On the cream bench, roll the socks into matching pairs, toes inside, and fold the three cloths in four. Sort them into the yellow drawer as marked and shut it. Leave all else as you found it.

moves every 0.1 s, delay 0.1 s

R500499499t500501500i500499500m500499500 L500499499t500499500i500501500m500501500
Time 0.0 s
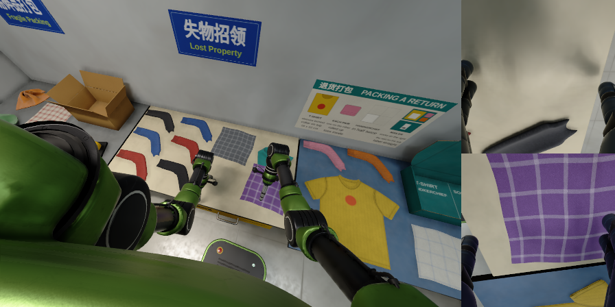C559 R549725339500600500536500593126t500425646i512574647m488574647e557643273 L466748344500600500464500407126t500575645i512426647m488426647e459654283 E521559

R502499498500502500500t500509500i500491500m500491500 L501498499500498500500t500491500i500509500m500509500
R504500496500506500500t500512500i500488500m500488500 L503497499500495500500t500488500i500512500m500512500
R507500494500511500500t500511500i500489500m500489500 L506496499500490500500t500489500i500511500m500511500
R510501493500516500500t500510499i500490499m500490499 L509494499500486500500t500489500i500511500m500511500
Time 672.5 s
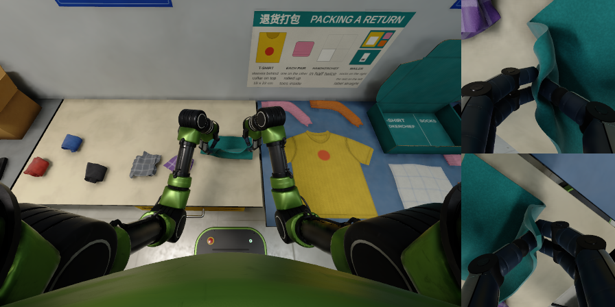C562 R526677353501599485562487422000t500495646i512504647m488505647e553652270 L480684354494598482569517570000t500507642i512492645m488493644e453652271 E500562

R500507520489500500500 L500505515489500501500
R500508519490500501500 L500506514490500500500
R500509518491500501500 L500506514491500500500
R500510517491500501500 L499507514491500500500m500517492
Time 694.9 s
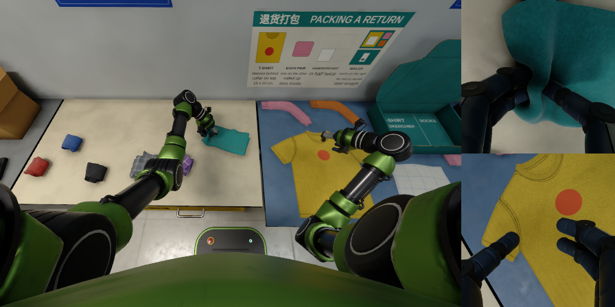C562 R605660347501591542586521453039t500472645i512528647m488527646e569654259 L475700384505600498595494471006t500511643i512487646m488487646e451636304 E500562

Lt500504502
Lt500499500i500503499m500503499
L500503498t500492497i500509497m500509497
Lt500486494i500514495m500515495
Lt500486494
L499502498m500513495
Lt500486494i500513495
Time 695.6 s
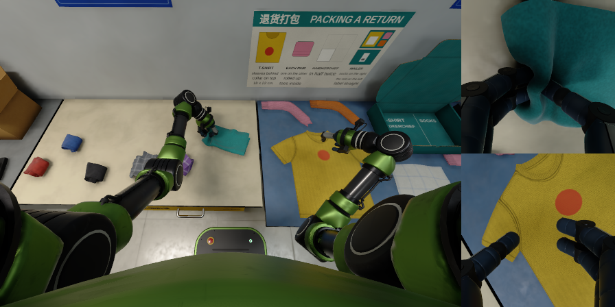C562 R605660347501591542586521453039t500472645i512528647m488527646e569654259 L475700384505600498595494471003t500509642i512489645m488489645e451636304 E500562

hold
hold
L499503498
Lm500513494
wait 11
L500499498500499502500
L501495498501499504500m500512495
L503488498502500507500i500512495
L505483498503500509500
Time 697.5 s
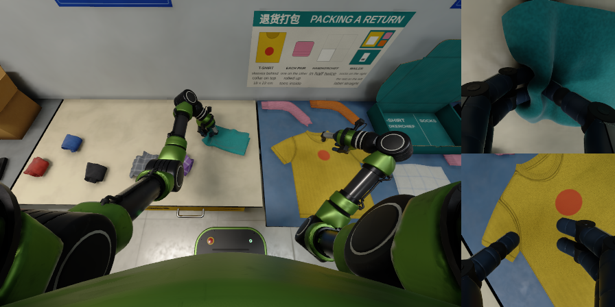C562 R605660347501591542586521453039t500472645i512528647m488527646e569654258 L476699383503600499596497472003t500509643i512489645m488489645e451637303 E500562

L507479498503500511500t500487494
L509479498503500511500
L510479497503500512500
L512481496504500513500
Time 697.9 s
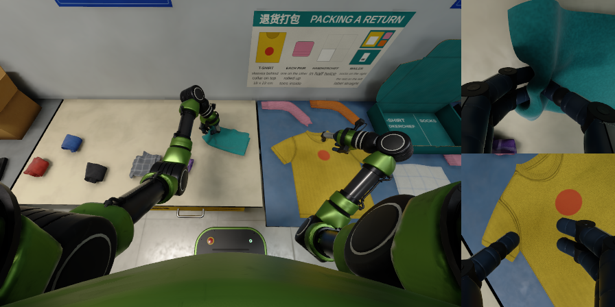C562 R605660347501591542586521453039t500472645i512528647m488527646e569654258 L478692383490599503595510471002t500509642i512489645m488489645e454638301 E500562

L513482496504500513500
L514483495504500513500
L516485494504500514500
L518488493505500515500
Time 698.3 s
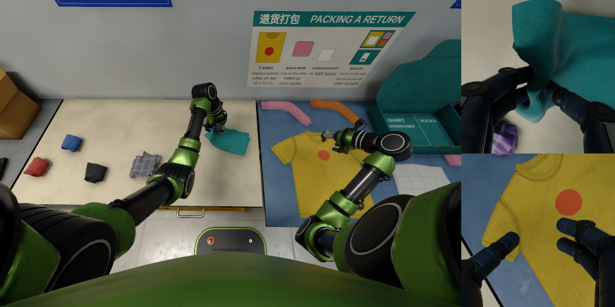C562 R605660347501591542586521453039t500472645i512528647m488527646e569654258 L482686382474596507592527472002t500508642i512489645m488489645e459638299 E500562

L520491493505500516500
L521493493505500516500
L521495493505500516500
L521497493505500516500
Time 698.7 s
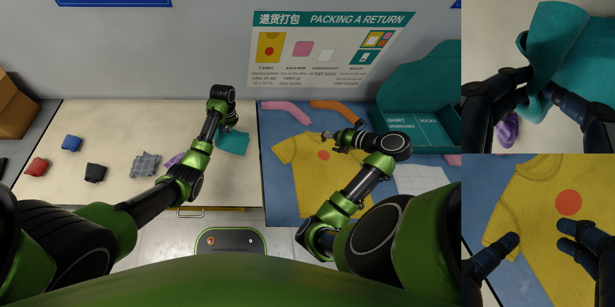C562 R605660347501591542586521453039t500472645i512528647m488527646e569654258 L489683380456589513585546474002t500508642i512489646m488489646e466638298 E500562

L521499493505500515500
L521502493504500515500
L521504493504500514500
L521505493504500514500
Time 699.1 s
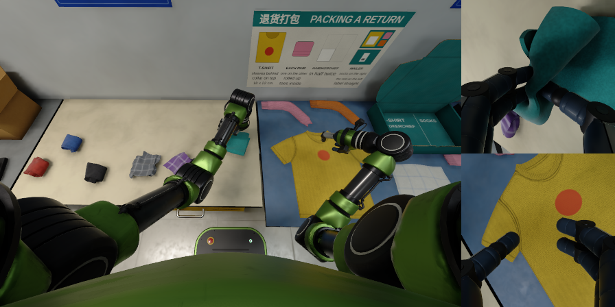C562 R605660347501591542586521453039t500472645i512528647m488527646e569654258 L496683378440578517575562477001t500507642i512489646m488489646e474637297 E500562

L520506493504501513500
L520508493504500512500
L519509493504500511500
L519510493504500510500
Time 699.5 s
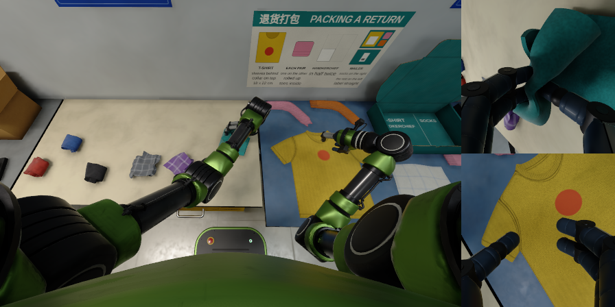C562 R605661347501591542586521453039t500472645i512528647m488527646e569654258 L503685376428567521564574481001t500507641i512488646m488488646e481634296 E500562

L518511493503501509500
L517510493503501508500
L515509495502500507500t500490496
L511507496502500505500
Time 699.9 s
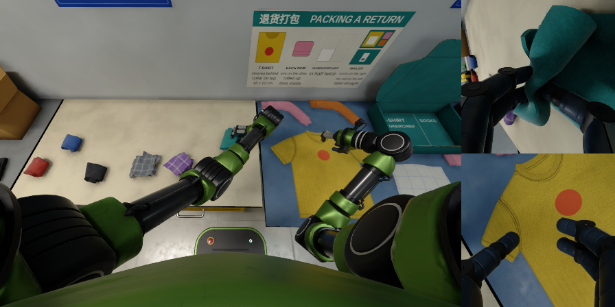C562 R605661347501591542586521453039t500472645i512528647m488527646e569654258 L510689374421557523555582483001t500506641i512488646m488488646e488629297 E500562

L506503497
hold
hold
hold
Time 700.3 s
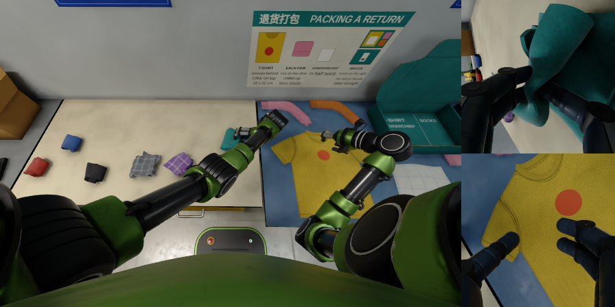C562 R605661347501591542586521453039t500472645i512528647m488527646e568654258 L512690373419554524552584484001t500506641i512488646m488488646e492625299 E500562

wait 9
Lt500492497i500512495m500512495
Lt500502501i500502498m500502498
Lt500515504i500491500m500491500
Lt500520504i500486500m500486500
Lt500520503i500485501m500485501
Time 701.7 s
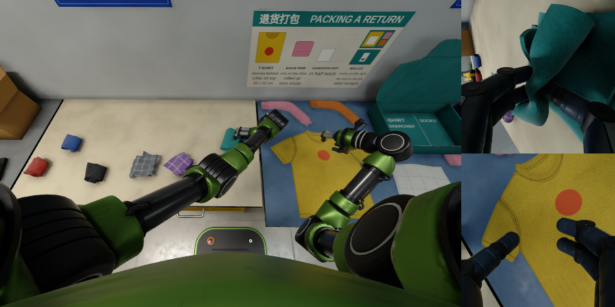C562 R605661347501591542586521453039t500472645i512528647m488527646e569654258 L512690373420554524552584484006t500510643i512487646m488487646e492626299 E500562

Lt500511501i500491500m500491500
Lt500504500i500497500m500497500
hold
Lt500499500
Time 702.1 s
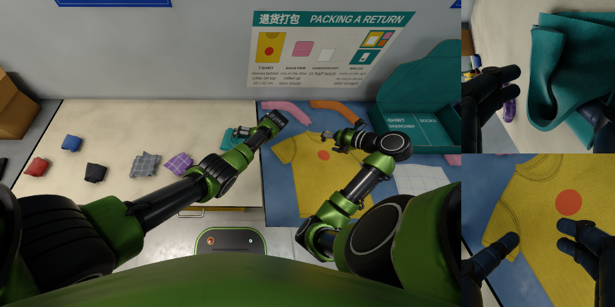C562 R605661347501591542586521453039t500472645i512528647m488527646e569654258 L512690373420554524552584484037t500528646i512473646m488474646e492626299 E500562

hold
hold
L499498499
hold
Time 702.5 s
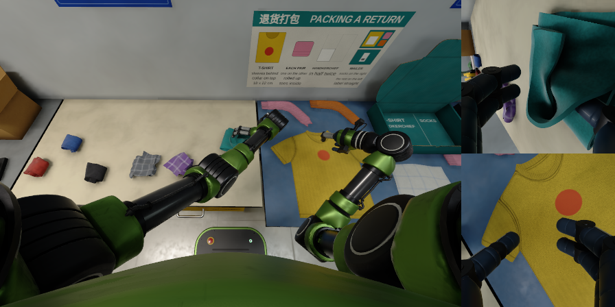C562 R605661347501591542586521453039t500472645i512528647m488527646e569654258 L512690373420554524552584484036t500527645i512474646m488474646e492626299 E500562

L499498499
hold
hold
L499498499
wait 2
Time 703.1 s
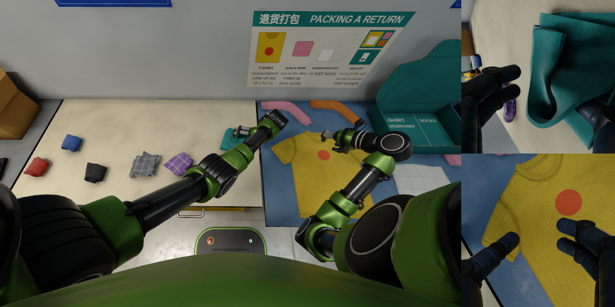C562 R605661347501591542586521453039t500472645i512528647m488527646e569654258 L512690373420554524552584484036t500527646i512474646m488474646e492626298 E500562

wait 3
L502499498
L506498497500500499500
L512496495499500498500
L516495494499500498500
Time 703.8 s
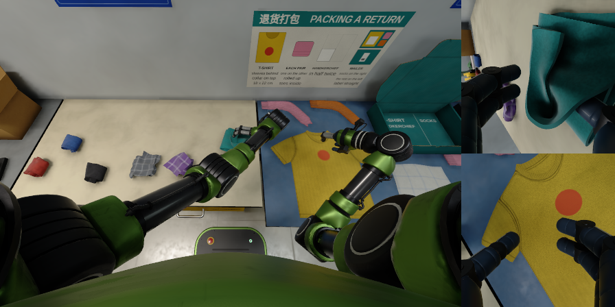C562 R605661347501591542586521453039t500472645i512528647m488527646e569654258 L514689373420555524553584484036t500527646i512474646m488474646e493625299 E500562

L518494493499500498500
L518493494499500497500
L517492494498499494500
L516490494498499491500
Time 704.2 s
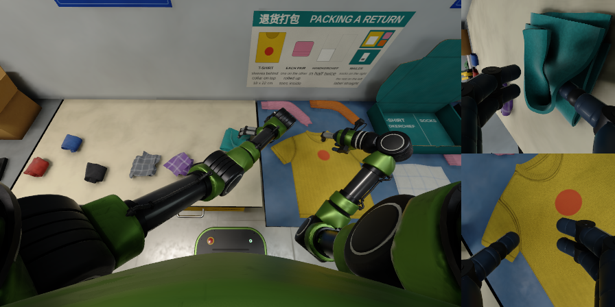C562 R605661347501591542586521453039t500472645i512528647m488527646e568654258 L520688371422558523555582483036t500527646i512474646m488474646e496622299 E500562

L516488494497499489500
L515487494497499488500
L512485495497498488500
L509483496497497487500
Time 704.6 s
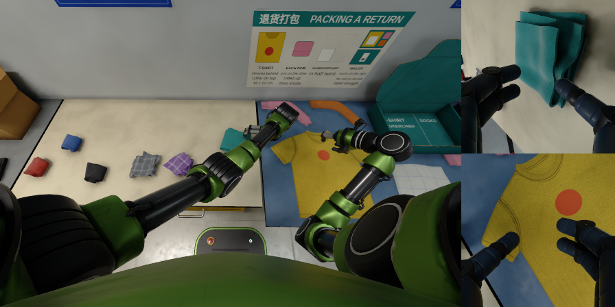C562 R605660347501591542586521453039t500472645i512528647m488527646e569654258 L526684369429568520565573481036t500527646i512474646m488474646e496623298 E500562

L505480498497496486500
L501479499497495485500
L499478499497494484500
L498477500497494484500
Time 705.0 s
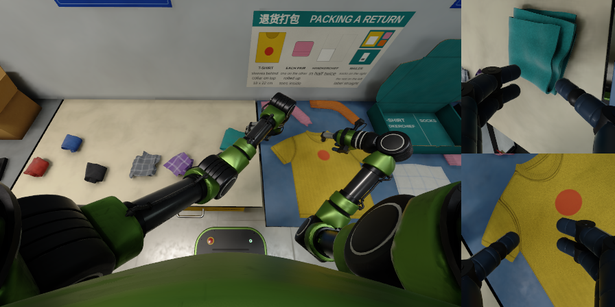C562 R605661347501591542586521453039t500472645i512528647m488527646e568654258 L529677368442580514578560482036t500527646i512474646m488474646e492627298 E500562

L497477499496494485500
L498478500497495486500
L498481500497495488500
L498486499498496490500
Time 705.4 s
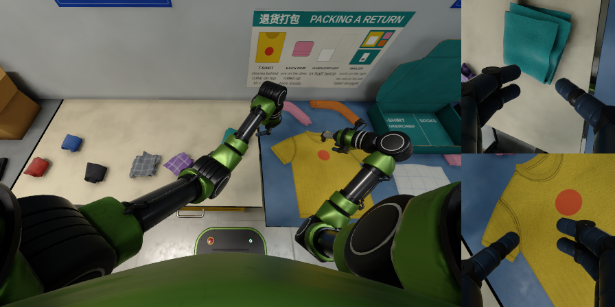C562 R605661347501591542586521453039t500472645i512528647m488527646e569654258 L529670368457590507589544486036t500527646i512474646m488474646e487629299 E500562

L498491499
hold
hold
hold
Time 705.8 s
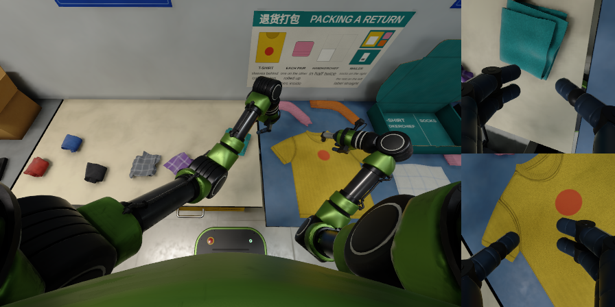C562 R605660347501591542586521453039t500472645i512528647m488527646e569654258 L529667368463593505592538488036t500527646i512474646m488474646e485630299 E500562

hold
R491500501499500500500t500492500i500508500m500508500 L493499499500498499500
R482501504498499500500 L485498499500497497500
R469501508497498500500 L475498500500494496500
R460502511496497499500 L468497500500493494500
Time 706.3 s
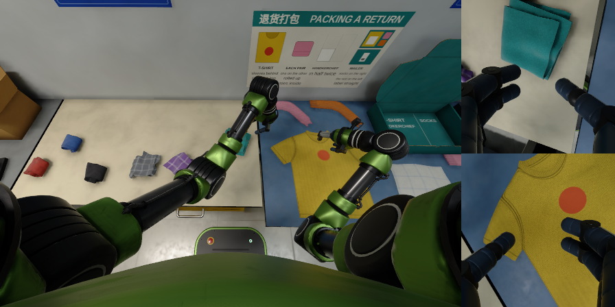C562 R601661348501592540586520453051t500465646i512533647m488533646e568654258 L526667368464593504593536490036t500527646i512474646m488474646e483631299 E500562

R454502513495497499500 L464497500501491494500
R453503514495497499500 L463497500501491494500
R453503513495497499500 L463497500501491494500
R453503513495496499500 L463497500500491494500
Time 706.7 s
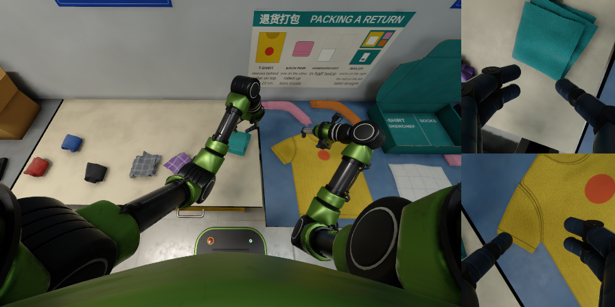C562 R586662353501594535588516455054t500464645i512535647m488535646e565654259 L514666369471596501596529500036t500527646i512474646m488474646e476636297 E500562

R453503513495496499500 L463497500500491494500
R453502514495496500500 L463496500500491493500
R453503514495497500500 L463497499501491494500
R453502514494497500500 L463496499501491494500
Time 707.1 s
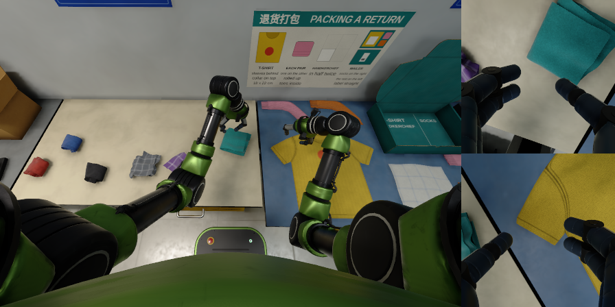C562 R570664358500596528590512458054t500464645i512535647m488535646e563654262 L502665369479598499597521511036t500527646i512474646m488474646e467640294 E500562

R453503513494497499500 L463497499500491494500
R453503513495496499500 L463497500500491494500
R453505513495496499500 L463498500501490494500
R455508512495497500500 L461498499501490494500
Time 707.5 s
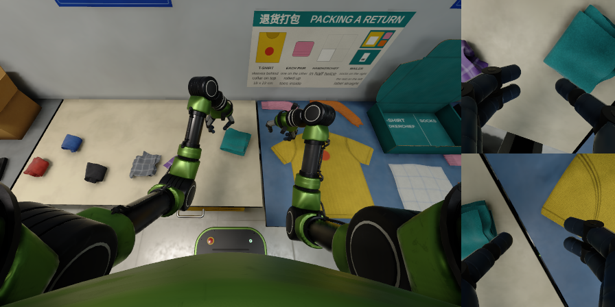C562 R554665363501598521592508461054t500464645i512535647m488535646e561653268 L489664369487599498597513522036t500527646i512474646m488474646e460643291 E500562

R458510510496497500500 L458499497503490495500
R462513508497497499500 L454500497505489496500
R464515507497497499500 L452501496506489496500
R466517506497497499500 L451501495506489497500
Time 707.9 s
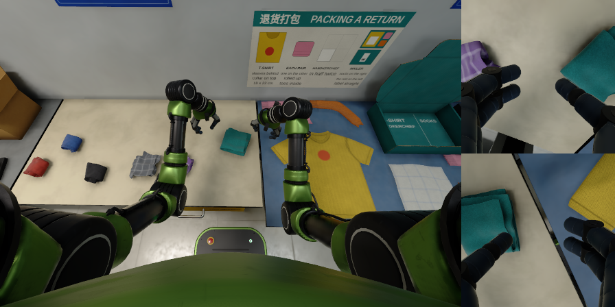C562 R539669366501599516593505464054t500464645i512535647m488535646e558652273 L474664369493600500594506534036t500527646i512474646m488474646e453646287 E500562

R466518506497497499500 L451501495506489497500
R466519506497497499500 L452502495506488497500
R466519506497497499500 L452502495506488497500
R467520506497497499500 L452502496506489497500
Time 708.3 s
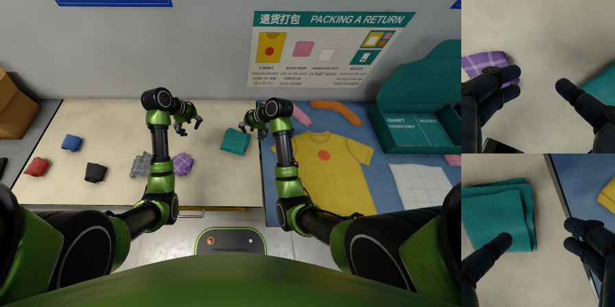C562 R527676369502599511595502468054t500464645i512535647m488535646e554650276 L457665368497600507588499547036t500527646i512474646m488474646e447649280 E500562

R467519506497497499500 L451502495506489498500
R468519506498497499500 L453502496506489498500
R472515505498497499500 L460502496505490498500
R479511503 L469501497504492498500
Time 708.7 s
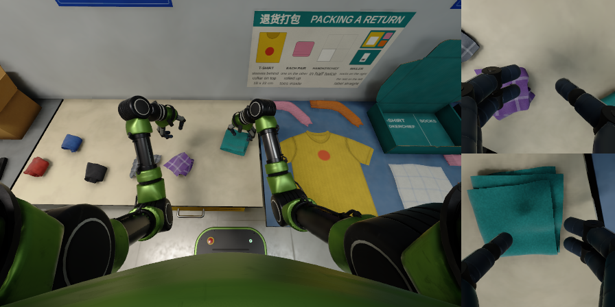C562 R516683372504600508596499471054t500464645i512535647m488535646e551649280 L440666367500599514581492559036t500527646i512474646m488474646e443651274 E500562

R488506501 L483500497
R495503500 L493499498
hold
hold
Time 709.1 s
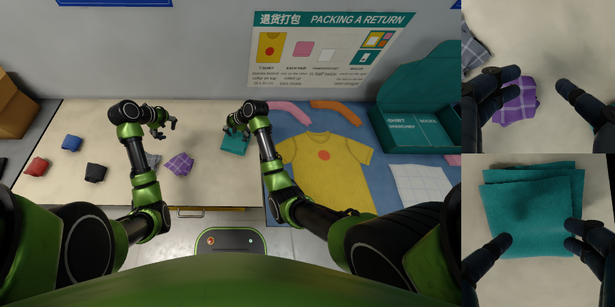C562 R511686372504600507596498472054t500464645i512535647m488535646e549648282 L434666366501599517577489562036t500527646i512474646m488474646e441652272 E500562

R501499499
hold
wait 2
R502499499
L501499500
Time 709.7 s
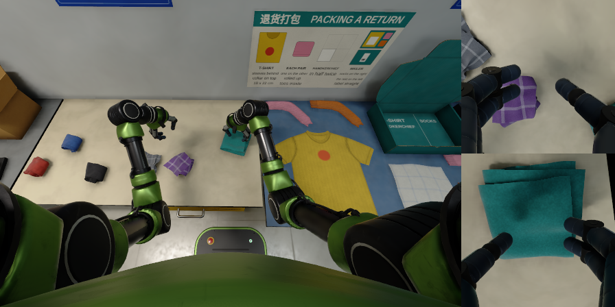C562 R511686372504600507596498472054t500464645i512535647m488535646e549648282 L434666366500599516577489563036t500527646i512474646m488474646e441652272 E500562

hold
L501499499
hold
hold
R499506499 L501499499501500500500
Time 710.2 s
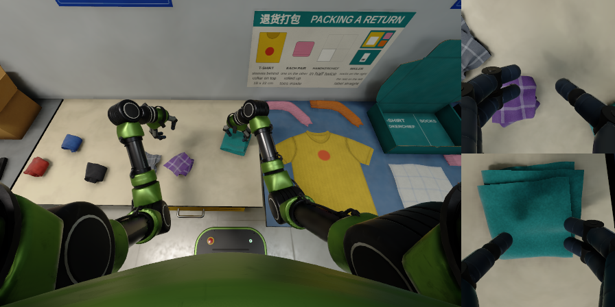C562 R512686372504600507596498472054t500464645i512535647m488535646e549648282 L434666367500599516577489563036t500527646i512474646m488474646e441652272 E500562

R498512498
R497517497
R497518497
R497518497
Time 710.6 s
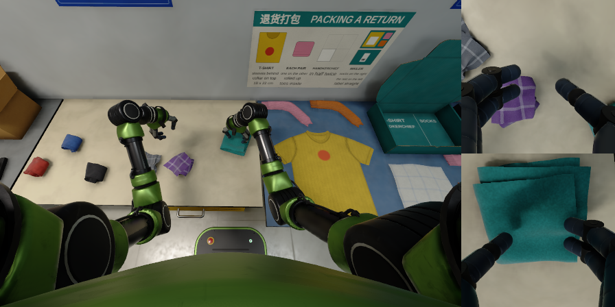C562 R511690372504600507596498472054t500464645i512535647m488535646e549648281 L434666367500599517577489562036t500527646i512474646m488474646e441652271 E500562

R497517497
R498512498
hold
hold
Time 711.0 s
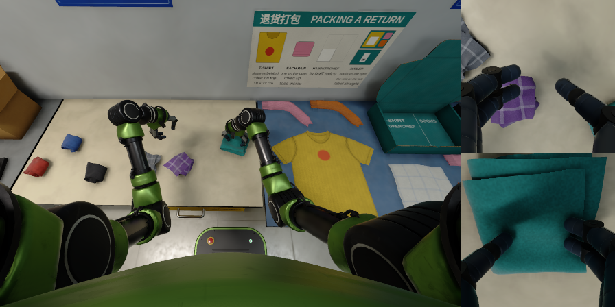C562 R510695372504600507596498472054t500464645i512535647m488535646e549648280 L434666367500599517577489562036t500527646i512474646m488474646e441652271 E500562

hold
Rm500501500
hold
R500500499t500499500
hold
hold
R501501499m500500501
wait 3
